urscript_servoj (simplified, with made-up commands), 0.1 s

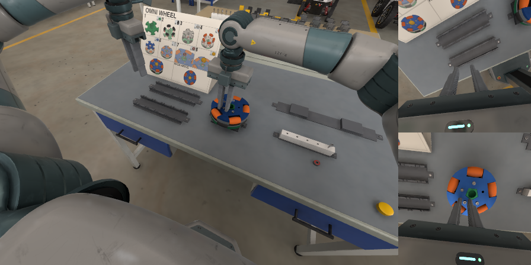R joints 94 -4 -90 81 -86 90 -92, 564 156 93, 0 0 -100, -6 -100 0, 17. L joints 113 73 -99 108 100 -100 18, 510 475 184, 0 0 -100, -30 -95 0, 35. Torso joints 607. Base. Camera 122 37 524, 54 27 -80, 45 -89 0
right: servoj([1.6400, -0.0627, -1.5755, 1.4145, -1.5081, 1.5668, -1.6074])
right: rq_move(221)
left: servoj([1.9770, 1.2688, -1.7330, 1.8820, 1.7535, -1.7440, 0.3099])
left: rq_move(186)
set_torso([0.607])
set_base([0.000, 0.000, 0.0000])

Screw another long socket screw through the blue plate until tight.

right: servoj([1.6292, -0.0606, -1.5640, 1.4153, -1.5173, 1.5770, -2.2185])
set_base([0.000, 0.000, -0.0003])
